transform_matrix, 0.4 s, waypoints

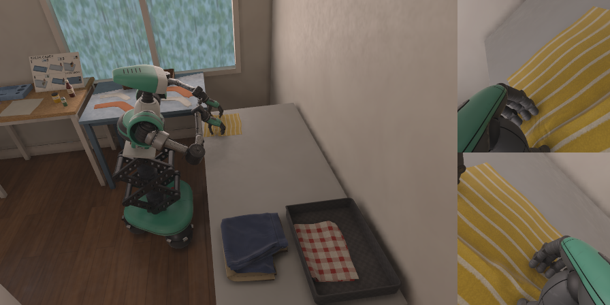R 472 50 15, 1 1 -100, 99 10 1, 47, tips 15 17 124, 21 78 126, 4 78 125, -13 77 122, -28 81 110. L 480 253 15, 1 0 -100, -100 9 -1, 46, tips 15 -18 124, 21 -79 126, 4 -79 125, -13 -77 122, -28 -81 110. Base. Camera 423 -1640 1173, 5 78 -62, 99 -12 -6
right matrix: -0.100 0.995 0.007 0.472 0.995 0.100 0.010 0.050 0.010 0.008 -1.000 0.015; gripper: 0.047; thumb: 0.015 0.017 0.124; index: 0.021 0.078 0.126; middle: 0.004 0.078 0.125; ring: -0.013 0.077 0.122; little: -0.028 0.081 0.110
left matrix: -0.092 -0.996 0.010 0.480 -0.996 0.092 -0.003 0.253 0.002 -0.011 -1.000 0.015; gripper: 0.046; thumb: 0.015 -0.018 0.124; index: 0.021 -0.079 0.126; middle: 0.004 -0.079 0.125; ring: -0.013 -0.077 0.122; little: -0.028 -0.081 0.110
base: 0.000 0.000 0.000

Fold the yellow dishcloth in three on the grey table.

right matrix: -0.100 0.995 0.007 0.472 0.995 0.100 0.009 0.050 0.008 0.008 -1.000 0.012; gripper: 0.063; thumb: 0.015 0.006 0.124; index: 0.021 0.083 0.126; middle: 0.004 0.085 0.125; ring: -0.013 0.084 0.122; little: -0.028 0.085 0.110
left matrix: -0.090 -0.996 0.007 0.480 -0.996 0.090 -0.002 0.254 0.001 -0.007 -1.000 0.011; gripper: 0.064; thumb: 0.015 -0.006 0.124; index: 0.021 -0.083 0.125; middle: 0.004 -0.087 0.125; ring: -0.013 -0.083 0.122; little: -0.028 -0.086 0.109
